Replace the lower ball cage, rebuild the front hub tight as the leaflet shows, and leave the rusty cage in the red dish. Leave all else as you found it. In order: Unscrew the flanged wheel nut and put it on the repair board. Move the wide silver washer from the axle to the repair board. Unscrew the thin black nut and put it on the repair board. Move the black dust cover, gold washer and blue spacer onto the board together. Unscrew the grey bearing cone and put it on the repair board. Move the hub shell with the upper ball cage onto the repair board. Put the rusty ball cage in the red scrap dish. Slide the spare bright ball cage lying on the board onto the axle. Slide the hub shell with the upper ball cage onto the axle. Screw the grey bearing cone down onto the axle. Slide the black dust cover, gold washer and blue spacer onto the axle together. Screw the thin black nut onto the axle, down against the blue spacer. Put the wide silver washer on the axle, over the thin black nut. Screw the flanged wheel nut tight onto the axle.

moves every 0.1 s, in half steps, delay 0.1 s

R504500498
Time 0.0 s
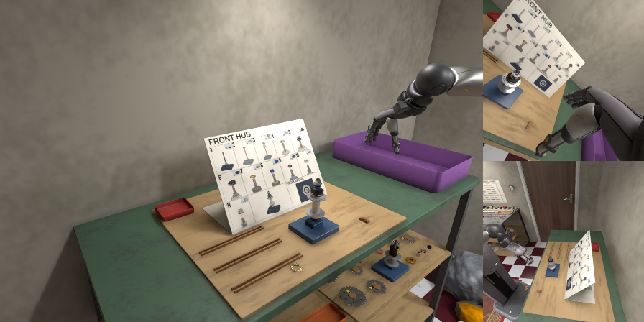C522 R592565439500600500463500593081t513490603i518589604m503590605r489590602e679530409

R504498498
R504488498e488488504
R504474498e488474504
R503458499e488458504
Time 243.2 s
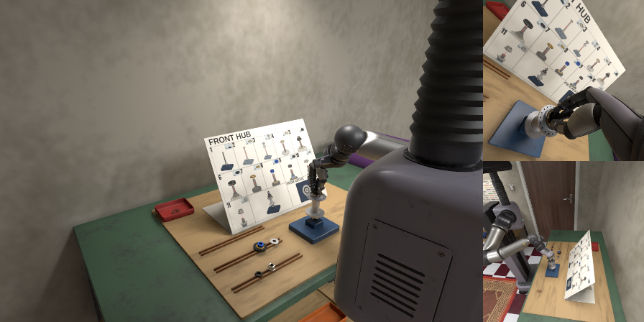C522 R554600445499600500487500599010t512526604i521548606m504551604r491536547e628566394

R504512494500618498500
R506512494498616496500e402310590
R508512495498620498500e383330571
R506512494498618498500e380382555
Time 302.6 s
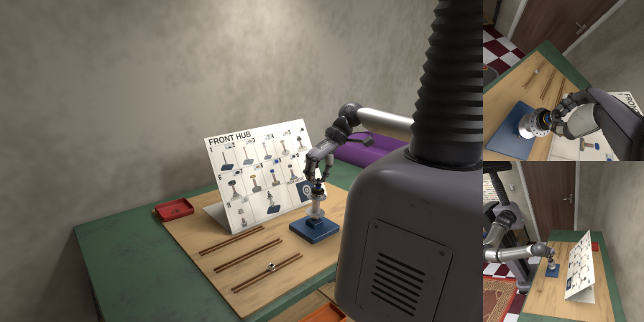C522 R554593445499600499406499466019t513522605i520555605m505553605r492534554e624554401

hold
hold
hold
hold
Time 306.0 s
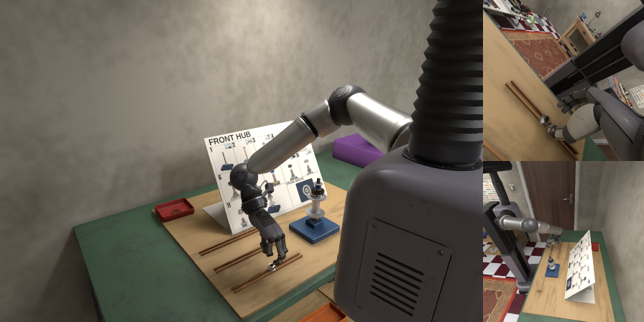C522 R518622401500600500559500419033t512516604i520562606m505562605r492534556e560535419

hold
R500514498t500502500i500498500m500499500
R500530498500502500500t501503500r500500499
R500542498t500502500r499500500
R500540498t500502500i500498500m500499500r500500499
R500526498t500503500i500497500m500497500r500500501
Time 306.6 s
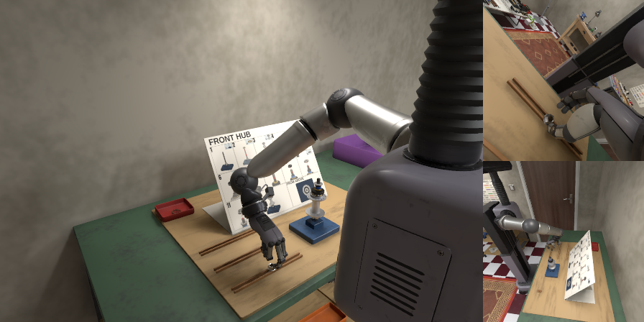C522 R518627401500600499558500418030t513518604i520561606m505561605r491534555e558538419

R500514498t500502500i500498500m500499500r500500499
Ri500498500m500497500r500500501
Rt500502500i500498500m500499500r500500499
Rt500501500i500499500m500498500r500500501
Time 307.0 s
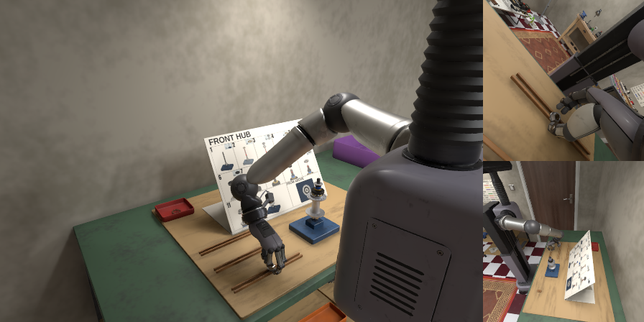C522 R518630401500600499558500418025t513520604i520558606m505559605r492534555e558539419

hold
Rt500505500i500494500m500495500
Rm500495500
Ri500494500m500495500
Rt500505500i500494500m500495500
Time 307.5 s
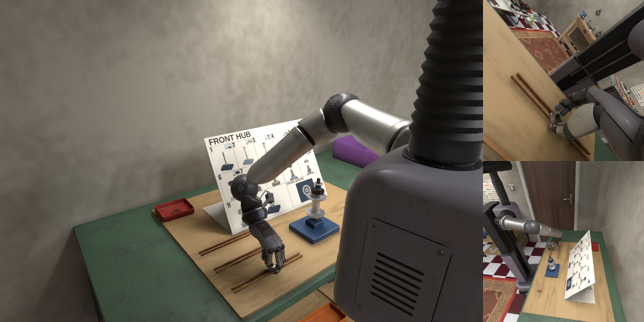C522 R518630401500600499558500418015t513525605i520552606m505554605r492534556e558539419

Ri500494500m500495500
Rt499500500i500498500m500495500
Rt500499500m500495500
Rt501506498i499495498m500498499r500500499
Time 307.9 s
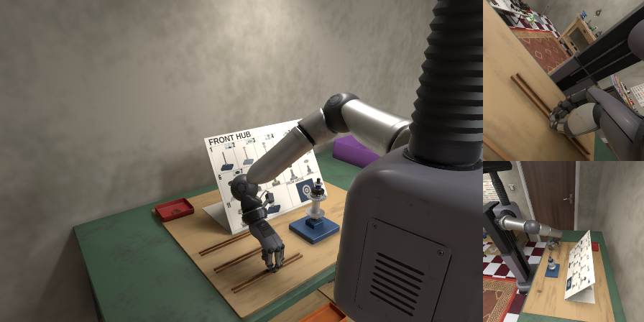C522 R518630401500600499558500418011t512525605i520549606m505549606r492534556e558539419

Rt501512497i499494498m500498498r500500497
Rt501509498i499495499m500500499
R498494498m500499499
R500488498r500500498
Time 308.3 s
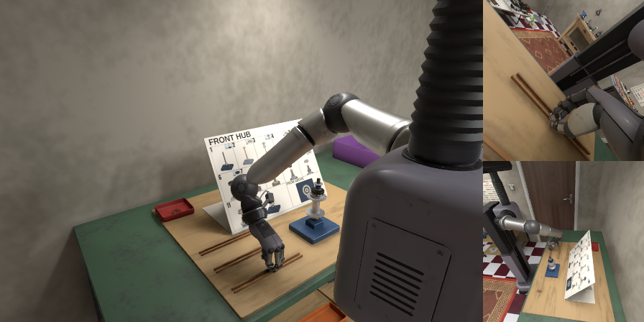C522 R518630401500600499558500418010t512527605i520549606m505549606r492534553e558539419

R500478498r500500498
R500468498
R508450506r500501498
R523430523i499494497
